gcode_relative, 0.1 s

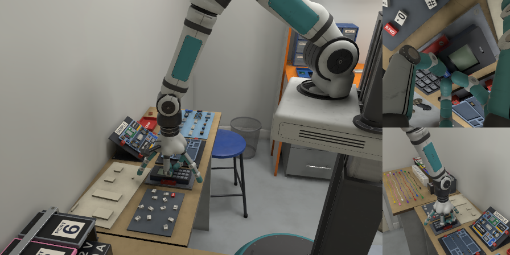R 471 201 32, 0 0 -100, 21 -98 0, 14, tips 0 -14 131, 100 -32 139, 10 12 133, -9 12 132, -100 -32 139. Base. Camera 86 924 637, 35 -81 -47, -92 -40 0

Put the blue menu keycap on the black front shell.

G91 G1 X0.0 Y0.0 Z0.0 A0.0 B0.0 C0.0 S19.8
